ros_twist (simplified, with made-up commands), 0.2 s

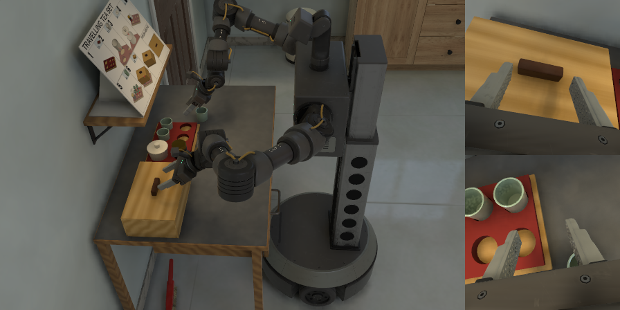R 580 -141 856, 65 1 -76, 1 -100 0, 57. L 572 331 914, 82 0 -57, 1 -100 0, 72. Base. Camera 147 1449 2083, 12 -72 -68, -99 -10 -6

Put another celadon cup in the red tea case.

right_twist: {linear: {x: -0.170, y: -0.105, z: -0.010}, angular: {x: 0.00, y: 0.00, z: 0.00}}
right_gripper: {position: 0.057}
left_twist: {linear: {x: 0.000, y: 0.000, z: 0.000}, angular: {x: 0.00, y: 0.00, z: 0.00}}
left_gripper: {position: 0.072}
cmd_vel: {linear: {x: 0.000, y: 0.000}, angular: {z: 0.00}}
